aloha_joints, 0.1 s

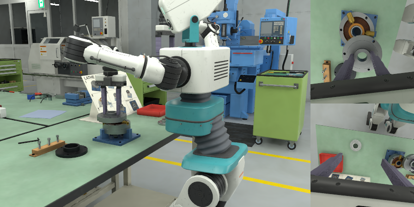R joints 144 55 -101 107 -49 112 -122, 326 -259 1172, 0 0 -100, 0 100 0, 128. L joints 110 36 -101 114 -75 85 2, 392 121 951, 0 0 -100, -96 -27 0, 52. Torso joints 323. Base. Camera -457 1191 1256, 49 -85 -20, -86 -50 0
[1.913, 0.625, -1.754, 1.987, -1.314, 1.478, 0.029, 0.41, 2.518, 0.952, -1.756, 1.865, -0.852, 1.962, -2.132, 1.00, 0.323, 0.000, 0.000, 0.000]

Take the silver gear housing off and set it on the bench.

[1.947, 0.831, -1.765, 2.139, -1.315, 1.515, -0.020, 0.33, 2.518, 0.956, -1.756, 1.872, -0.853, 1.960, -2.130, 1.00, 0.324, 0.000, 0.000, 0.000]
